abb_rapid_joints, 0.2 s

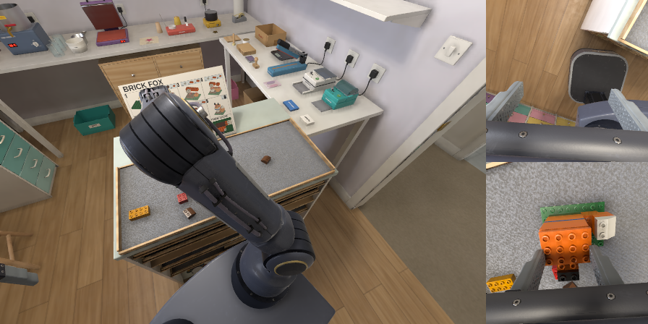R joints -51 49 -65 87 25 68 14, 503 -159 140, 0 0 -100, -45 -89 0, 56. L joints -1 -6 0 109 -20 79 5, 328 291 234, 0 0 -100, 0 -100 0, 110. Torso joints 533. Base. Head -40 52. Camera 28 -47 660, 47 -40 -79, -65 -76 0
T_ROB_R: MoveAbsJ [-50.9,48.8,-65.3,87.2,24.9,67.7,13.7], vmax, fine, tool0;
T_ROB_R: g_MoveTo 56.4;
T_ROB_L: MoveAbsJ [-0.9,-6.4,-0.2,108.9,-20.5,78.5,5.0], vmax, fine, tool0;
T_ROB_L: g_MoveTo 110.0;
Set_torso [533.5];
Set_base [0.0,0.0,0.0];
Set_head [-40.4,52.2];

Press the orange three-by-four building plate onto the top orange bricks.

T_ROB_R: MoveAbsJ [-50.6,49.2,-65.0,86.9,25.1,67.4,13.9], vmax, fine, tool0;
T_ROB_R: g_MoveTo 47.0;
T_ROB_L: MoveAbsJ [-0.9,-6.3,-0.2,108.8,-20.5,78.6,5.0], vmax, fine, tool0;
Set_base [0.0,-0.1,0.0];
